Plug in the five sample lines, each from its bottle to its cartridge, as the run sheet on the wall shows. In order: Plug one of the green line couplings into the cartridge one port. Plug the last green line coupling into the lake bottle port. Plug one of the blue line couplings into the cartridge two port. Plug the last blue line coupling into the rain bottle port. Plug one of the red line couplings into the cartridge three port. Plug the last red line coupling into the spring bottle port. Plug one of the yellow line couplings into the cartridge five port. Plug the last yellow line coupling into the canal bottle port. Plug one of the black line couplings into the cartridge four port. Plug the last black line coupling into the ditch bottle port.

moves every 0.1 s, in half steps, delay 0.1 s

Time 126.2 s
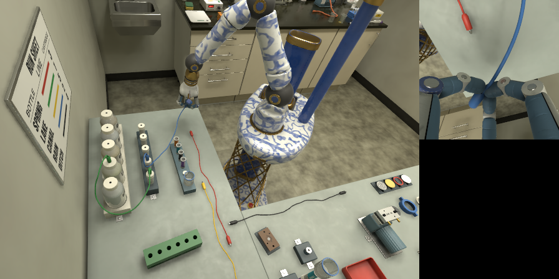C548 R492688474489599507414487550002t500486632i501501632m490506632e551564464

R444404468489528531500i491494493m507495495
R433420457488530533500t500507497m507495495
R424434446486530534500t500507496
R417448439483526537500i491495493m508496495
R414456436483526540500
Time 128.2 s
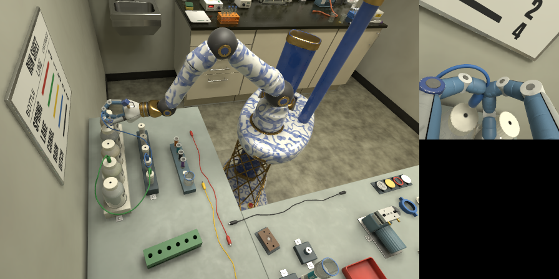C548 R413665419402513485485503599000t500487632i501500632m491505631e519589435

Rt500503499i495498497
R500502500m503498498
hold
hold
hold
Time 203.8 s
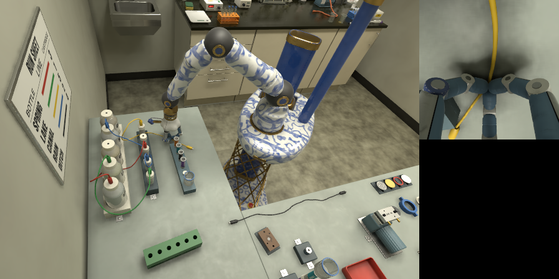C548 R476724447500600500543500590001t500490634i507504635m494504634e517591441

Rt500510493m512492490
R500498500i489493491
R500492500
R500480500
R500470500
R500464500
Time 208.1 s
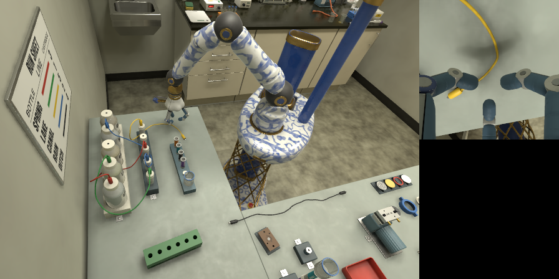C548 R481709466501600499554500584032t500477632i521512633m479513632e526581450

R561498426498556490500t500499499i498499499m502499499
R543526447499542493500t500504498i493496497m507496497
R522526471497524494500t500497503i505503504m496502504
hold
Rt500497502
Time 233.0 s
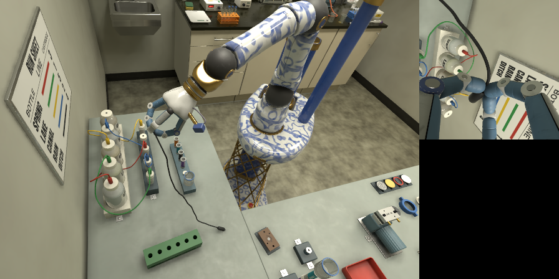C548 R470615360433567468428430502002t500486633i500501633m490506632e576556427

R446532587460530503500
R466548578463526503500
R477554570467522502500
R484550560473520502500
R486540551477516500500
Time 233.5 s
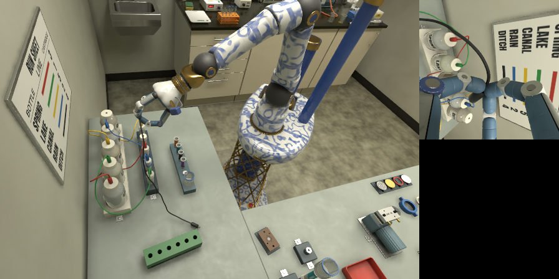C548 R458625380424555465435437542002t500486633i500501633m490506632e573556433

R492538543480514500500
R491538544479516502500
R489556557470522502500
R484574577463530503500
R484586588458536506500
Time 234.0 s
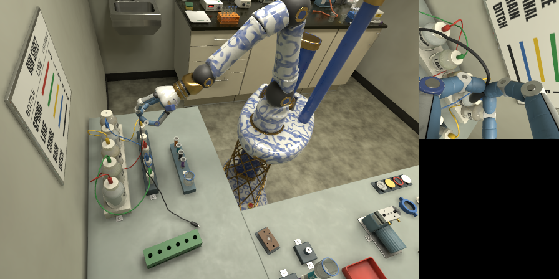C548 R455638394418545466445449566002t500486633i500501633m490506632e566557437

R484588588460538509500
R485592586459538510500
R485594584459536513500
R485596575458530515500
R485598567459524513500
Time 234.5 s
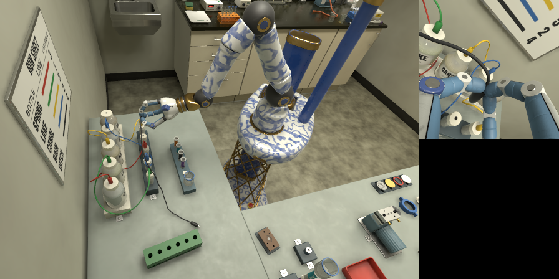C548 R451661416406528481474477594002t500486633i500501633m490506632e543567436

R484590545470514510500
R485574524483506506500
R490544507492502503500
R496516501
hold
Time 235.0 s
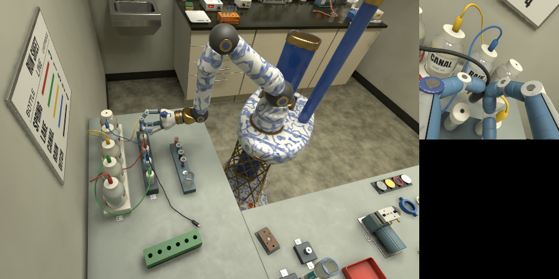C548 R447679425403519484483495598002t500486633i500501633m490506632e520587439

hold
hold
R500498500
R500496500
hold
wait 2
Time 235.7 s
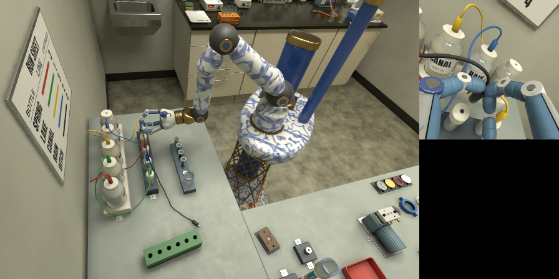C548 R447679425403519484483495598002t500486633i500501633m490506632e520587439

R499512499503500483500
R499524496507500467500
R500526497505500474500
R501522499503500489500
R500516500
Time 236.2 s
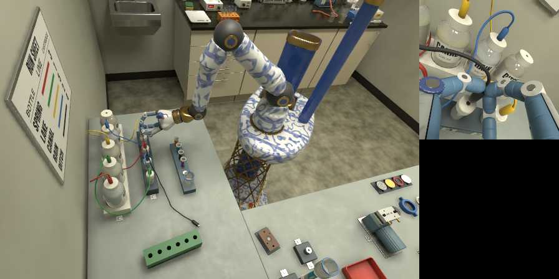C548 R447684424407534485482494598002t500486633i500501633m490506632e523583439

R500512500
R500512500
R500514500
R500512500
Ri494495495m504497497
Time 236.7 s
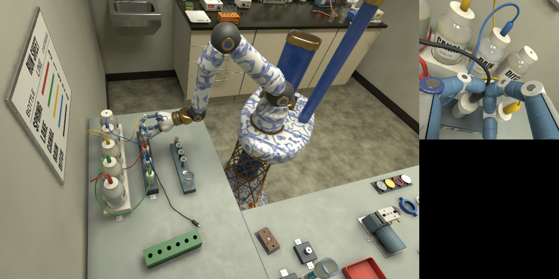C548 R447686424407534485483494598002t500486633i501502633m490507632e521585438

Ri495496495
Ri494495495
hold
R501516501i495496496m504497498
R501524501i494496495
R499528501i494495495m505496497
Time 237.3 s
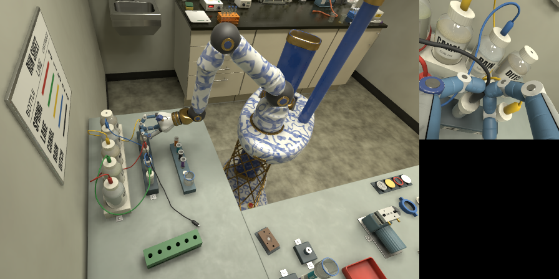C548 R447687424407534485483495598002t500486633i501502633m490507632e521586438

R500530500t500506496i492494493m505496496
R503528500t500507496m505495496
R506526500t500508495i489494492
R508524500i488493492m505495496
R508522500t500509494i487493491m505494495
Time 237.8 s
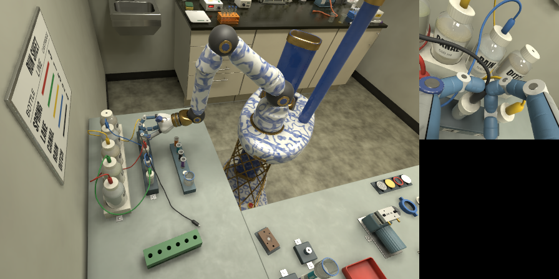C548 R446688424407533485483495598003t500485634i503502633m493507631e519588438

R507518499
R500508500t500510494i486492490m507494494
R500504500t500511493i485492489m507493493
R499500501
R499496501t500512492i485492487m509493492
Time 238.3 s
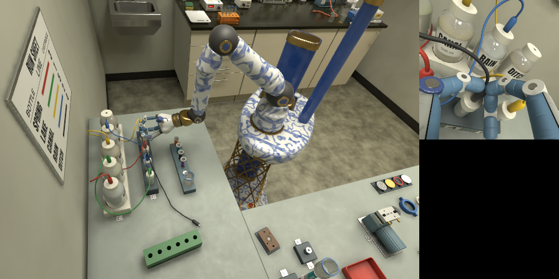C548 R447689424407534485483495598002t500485634i503501633m493506631e520587438

R500494500i484492486m510492491
Rt500513491i484492486
Rt500510493i488494490m508494493
Rt500508494i489495491m507495494
Rt500509494i489494491m508495494
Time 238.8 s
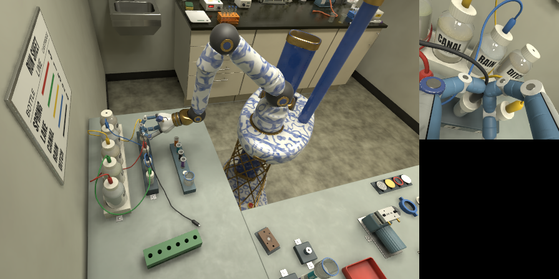C548 R447688424407535485482494598000t500487633i501500632m492505631e521586438

Ri488494490m509494493
Rt500510493i487494489
Ri487493489m510493492
hold
R500498500t500506495i494497493m505496495
Rt500497498i508506498m496502499
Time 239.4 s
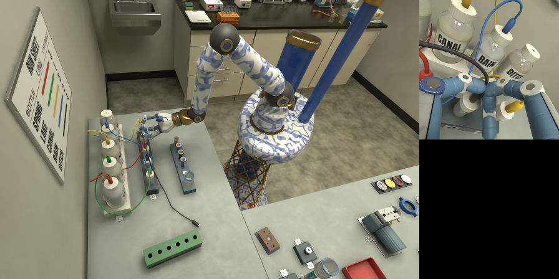C548 R447688424407535485482494598000t500487633i501500632m492505631e521586438

Rt500491499i518511500m490506501
Rt500490500i519511501m490506502
Rt500492501
R500500500t500497501i506503501
hold
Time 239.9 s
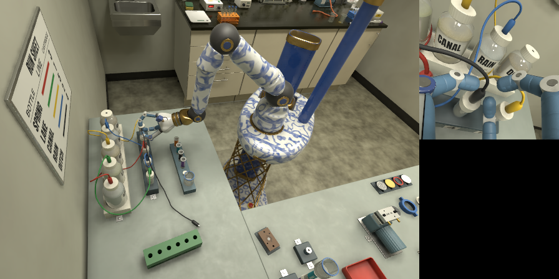C548 R447687424407534485482494598028t500477632i518511632m482511632e521586438

Rt500501500m499500500
R504496501
R510490501
R524478504
R540464502499500496500
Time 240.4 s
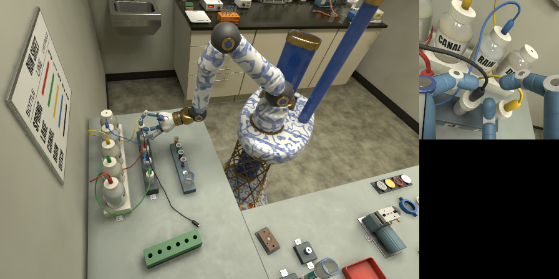C548 R448686424407535485482494598030t500477633i520511633m480511633e522585438

R551448494497502475500
R558432484497502452500
R561424472496504435500
R556426468496506429500
R543444467497506441500i499500500
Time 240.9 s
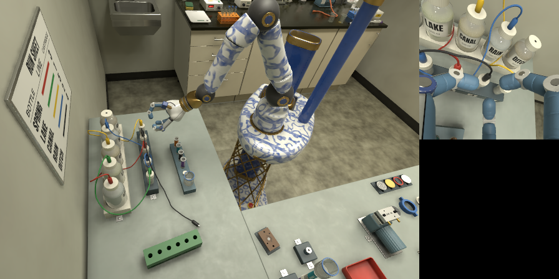C548 R463672421424564487485502599030t500477633i520511633m480511633e547564440

R532460467498504456500
R525470466498504467500
R524472467498506470500
R524474473500506472500e521498467
R535476453502510463500
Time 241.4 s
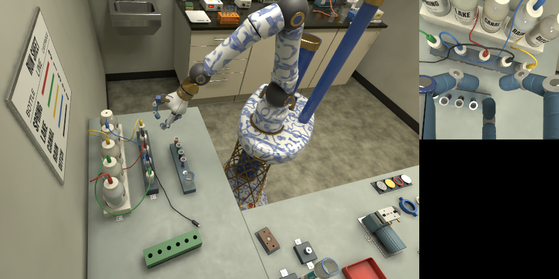C548 R472663413450586488491508599030t500477633i519511633m480511633e564558433

R554480419504516450500
R565492396504522448500
R564510389504524453500
R564520383504524459500
R564526383504524467500
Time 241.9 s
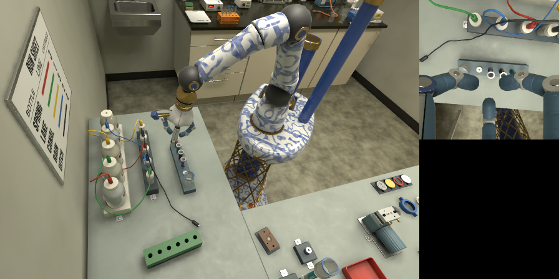C548 R487661391486599496511505599030t500477633i519511633m480511633e564561420

R564528386503524475500
R564532386501524479500
R560542390501524484500
R555556395501524490500
R548574408500524494500
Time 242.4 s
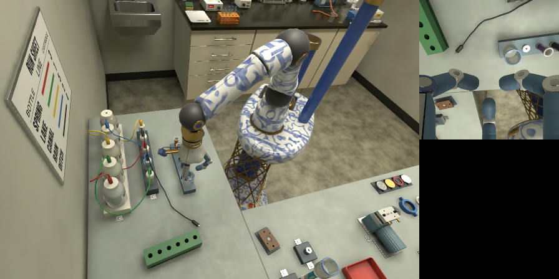C548 R504670362505600500533498594030t500477633i519511633m480511633e562570402

R539592418500524497500
R529606430500522497500
R523616442501522499500
R516614457500522500500
R510604473499518501500
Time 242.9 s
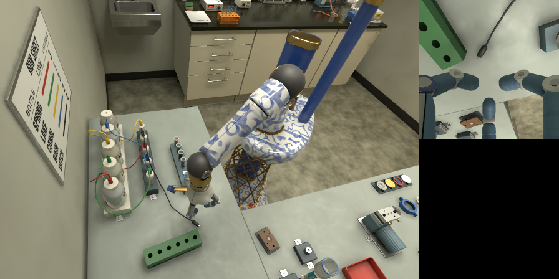C548 R513697342508600501552495585030t500477633i519511633m480511633e561585384

R503570486499510501500
R499532496
hold
hold
R497504503
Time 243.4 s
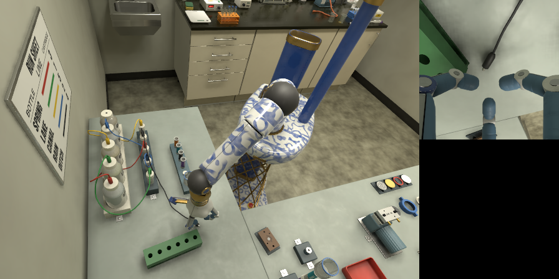C548 R514709339508600500558496582030t500477633i519511633m480511633e559595378

R486530509499504501500
R475556517499508501500e467530496
R478564517500508500500
R486554511500506500500
R496540504
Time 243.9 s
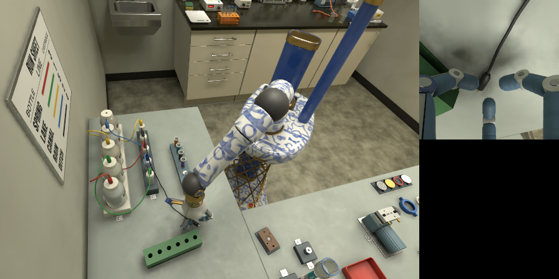C548 R510719342508600499561496579030t500477633i519511633m480511633e554600377

R500530503
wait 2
Ri501500500
R500502500
Rt500502500i498499500m502499500
Rt500505500i496498500m504498500
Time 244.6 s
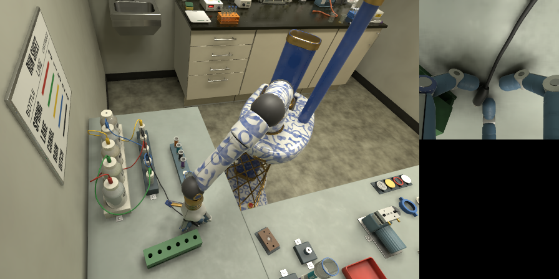C548 R510724342507600499562496578029t500477632i519511632m480511633e552604376

hold
Rt500504500i496498500m504498500
Rt500503501i497498501m504497500
Rt500503501i497498501m504497500
Rt500498501i496498501m499500500
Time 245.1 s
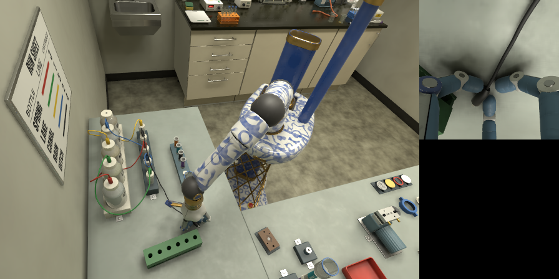C548 R510725342507600499562496579017t500484632i514508632m485509633e552604376

Rt500497500i496497500m499500499
Ri496497500
Ri496497500
Ri496498500
Ri496498500
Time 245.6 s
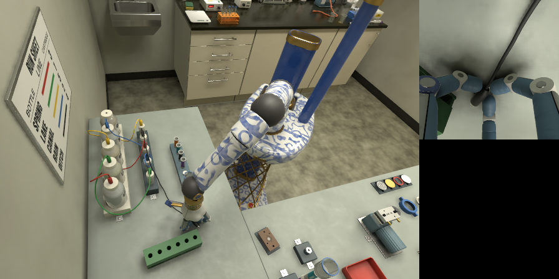C548 R510725342507600499562496579014t500482632i508505632m485509632e552604376

Ri496498500
Ri496498500
Ri496497500
Ri496497500
Rt500503499i498499497m504498498
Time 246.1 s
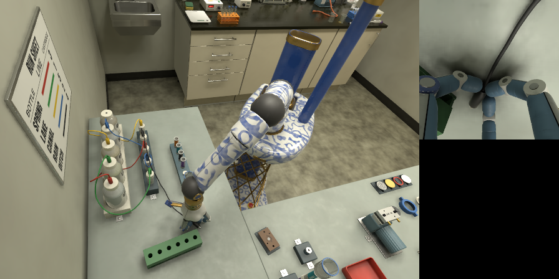C548 R510725342507600499562496579010t500482632i502501633m485509632e552604376

Rt500506498i495497495m507496496
Rt500508496i493496493m509495494
R500494500t500504499i496497497m505497498
R500488500t500504499
R500480500i495497497
